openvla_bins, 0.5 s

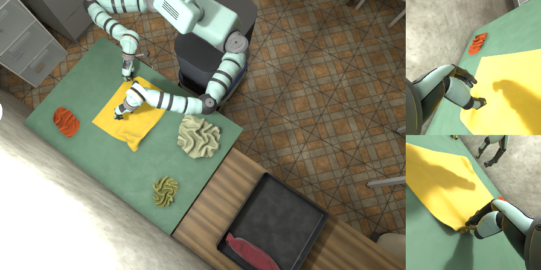R -358 -284 1339, -1 29 96, -42 87 -27, 0, tips 11 31 104, 18 40 105, 6 42 105. L -349 -95 1217, 1 25 97, 94 -34 8, 37, tips 13 -14 104, 17 -64 105, 3 -64 105. Base. Camera 1245, -1 -25 -97

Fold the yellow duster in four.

153 141 124 128 128 128 0 128 128 128 128 128 128 128 128 128 128 128 128 128 128 128 116 128 128 128 128 128 128 128 128 128 132 99 128
